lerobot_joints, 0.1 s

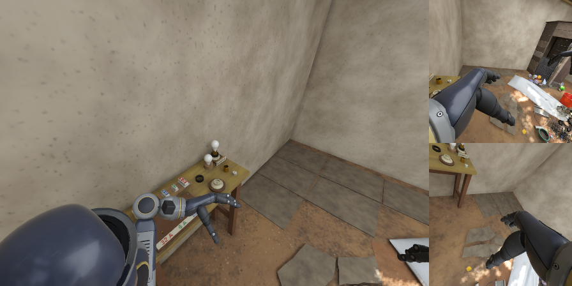R joints 72 63 -66 114 68 -84 5, 450 -260 316, 0 0 -100, 91 42 0, 96, tips 15 -12 123, 21 106 124, 4 106 125, -13 107 122, -28 104 102. L joints 24 -6 19 123 75 -96 -8, 360 174 289, 11 -81 -58, -97 4 -25, 96, tips 15 12 123, 21 -106 124, 4 -106 125, -13 -107 122, -28 -104 102. Torso joints 688. Base. Head 34 34. Camera 106 48 767, 69 46 -57, 56 -83 0
{"right_j1.pos": 72.4, "right_j2.pos": 62.8, "right_j3.pos": -66.3, "right_j4.pos": 114.1, "right_j5.pos": 68.0, "right_j6.pos": -83.8, "right_j7.pos": 5.1, "right_grip.pos": 100, "right_thumb_x.pos": 15.0, "right_thumb_y.pos": -12.0, "right_thumb_z.pos": 123.1, "right_index_x.pos": 21.1, "right_index_y.pos": 105.7, "right_index_z.pos": 124.2, "right_middle_x.pos": 4.0, "right_middle_y.pos": 106.3, "right_middle_z.pos": 125.3, "right_ring_x.pos": -12.5, "right_ring_y.pos": 106.7, "right_ring_z.pos": 121.6, "right_little_x.pos": -28.1, "right_little_y.pos": 104.4, "right_little_z.pos": 102.2, "left_j1.pos": 24.5, "left_j2.pos": -5.8, "left_j3.pos": 18.9, "left_j4.pos": 123.2, "left_j5.pos": 74.8, "left_j6.pos": -96.0, "left_j7.pos": -7.8, "left_grip.pos": 100, "left_thumb_x.pos": 15.0, "left_thumb_y.pos": 12.0, "left_thumb_z.pos": 123.1, "left_index_x.pos": 21.1, "left_index_y.pos": -105.7, "left_index_z.pos": 124.2, "left_middle_x.pos": 4.0, "left_middle_y.pos": -106.2, "left_middle_z.pos": 125.3, "left_ring_x.pos": -12.5, "left_ring_y.pos": -106.9, "left_ring_z.pos": 121.5, "left_little_x.pos": -28.2, "left_little_y.pos": -104.4, "left_little_z.pos": 102.2, "t1.pos": 687.8, "forward.pos": 0.0, "left.pos": 0.0, "turn_left.pos": 0.0, "pan.pos": 33.8, "tilt.pos": 34.4}

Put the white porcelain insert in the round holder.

{"right_j1.pos": 72.4, "right_j2.pos": 62.9, "right_j3.pos": -66.2, "right_j4.pos": 114.1, "right_j5.pos": 68.0, "right_j6.pos": -83.8, "right_j7.pos": 5.1, "right_grip.pos": 100, "right_thumb_x.pos": 14.9, "right_thumb_y.pos": -12.0, "right_thumb_z.pos": 123.1, "right_index_x.pos": 21.1, "right_index_y.pos": 105.6, "right_index_z.pos": 124.3, "right_middle_x.pos": 3.9, "right_middle_y.pos": 106.3, "right_middle_z.pos": 125.3, "right_ring_x.pos": -12.6, "right_ring_y.pos": 106.7, "right_ring_z.pos": 121.6, "right_little_x.pos": -28.2, "right_little_y.pos": 104.3, "right_little_z.pos": 102.2, "left_j1.pos": 29.9, "left_j2.pos": 0.0, "left_j3.pos": 10.8, "left_j4.pos": 122.9, "left_j5.pos": 73.0, "left_j6.pos": -94.8, "left_j7.pos": -8.6, "left_grip.pos": 100, "left_thumb_x.pos": 15.0, "left_thumb_y.pos": 12.0, "left_thumb_z.pos": 123.1, "left_index_x.pos": 21.1, "left_index_y.pos": -105.7, "left_index_z.pos": 124.2, "left_middle_x.pos": 4.0, "left_middle_y.pos": -106.2, "left_middle_z.pos": 125.3, "left_ring_x.pos": -12.5, "left_ring_y.pos": -106.9, "left_ring_z.pos": 121.5, "left_little_x.pos": -28.2, "left_little_y.pos": -104.4, "left_little_z.pos": 102.2, "t1.pos": 687.4, "forward.pos": 0.0, "left.pos": 0.0, "turn_left.pos": 0.0, "pan.pos": 33.8, "tilt.pos": 34.4}
